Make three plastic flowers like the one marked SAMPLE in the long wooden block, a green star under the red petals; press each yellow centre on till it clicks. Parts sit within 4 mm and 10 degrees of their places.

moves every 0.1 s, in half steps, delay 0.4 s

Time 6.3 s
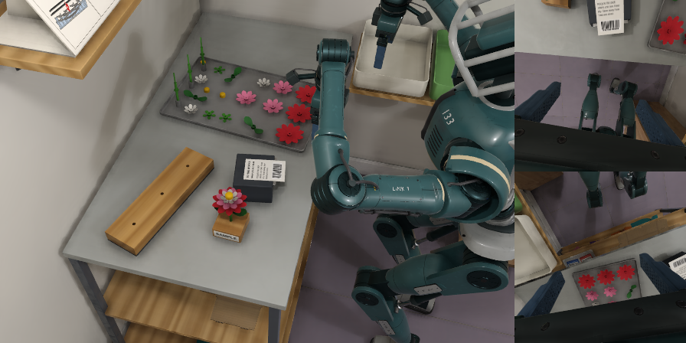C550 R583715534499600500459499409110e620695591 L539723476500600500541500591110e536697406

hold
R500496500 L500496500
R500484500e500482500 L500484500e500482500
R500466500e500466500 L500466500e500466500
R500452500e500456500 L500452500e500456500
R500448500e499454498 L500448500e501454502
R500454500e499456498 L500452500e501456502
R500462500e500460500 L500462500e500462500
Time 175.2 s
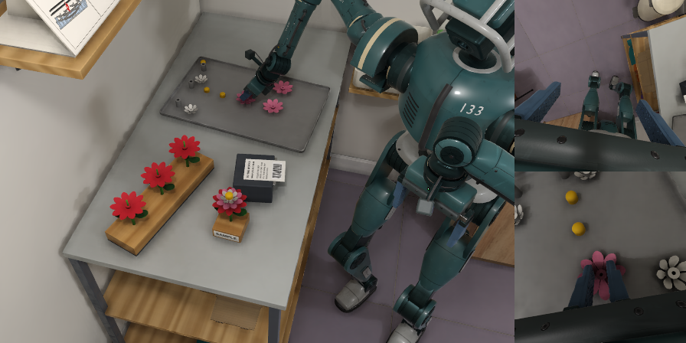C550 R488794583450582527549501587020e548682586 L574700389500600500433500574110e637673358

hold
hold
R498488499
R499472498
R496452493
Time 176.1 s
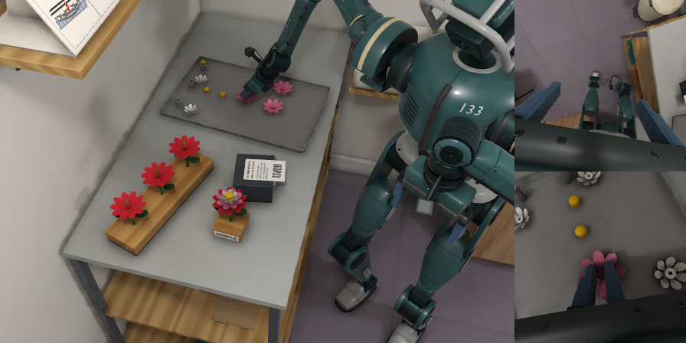C550 R488790582450582527549501587014e549680586 L574700389500600500433500574110e637673358

R454444419500488500500e478480483
R449454413500488500500e472496489
R448462411500488500500e465512491
R447468407500486500500e461522492
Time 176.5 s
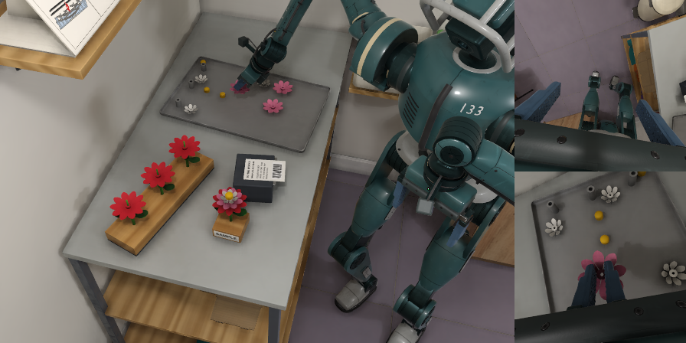C550 R482775573450583525546501589014e551670584 L574700389500600500433500574110e637673358

R446472408500486500500e457530491
R445474406499486502500e451540489
R445478406499486502500e450550491
R445480406500484500500
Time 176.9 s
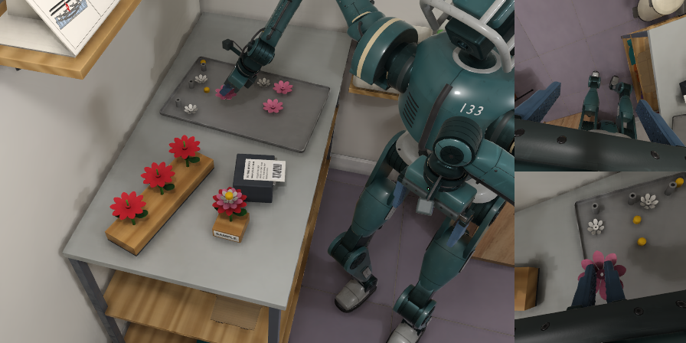C550 R472765555448583521538500593014e545669581 L574700389500600500433500574110e637673358

R446484404500484500500
R446486402500484500500
R446486404499484502500
R446488404499484502500
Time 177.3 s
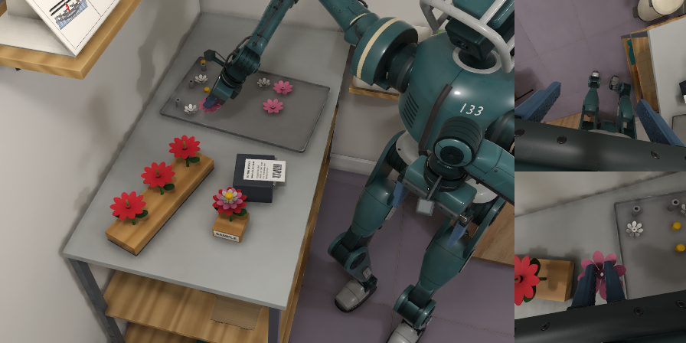C550 R459759532446583514526501597014e532681578 L574700389500600500433500574110e637673358

R446490404499484502500
R446492404500486500500
R446492404500486500500
R446494402499486502500e455556415
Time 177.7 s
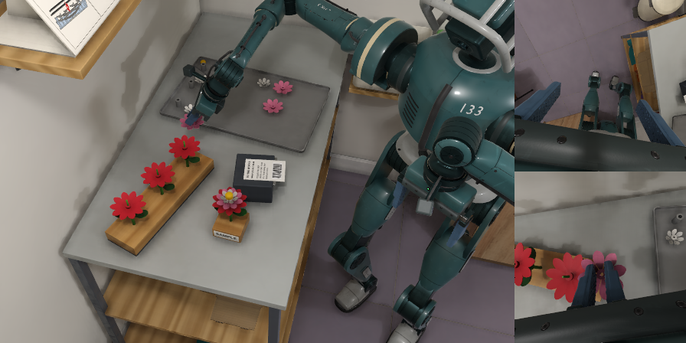C550 R449756514444583508516501599014e522693572 L574700389500600500433500574110e637673358

R446496404499486502500
R446496404499488502500
R446498404499488502500
R446502404499490502500
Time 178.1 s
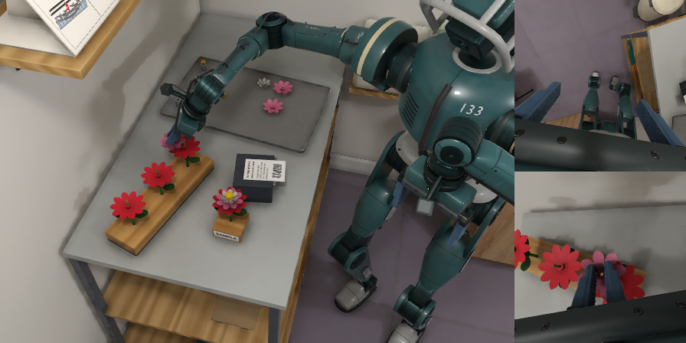C550 R438754493445583502505501600014e511711558 L574700389500600500433500574110e637673358

R447504407499490502500
R450504416
R457504428499496504500
R466506446
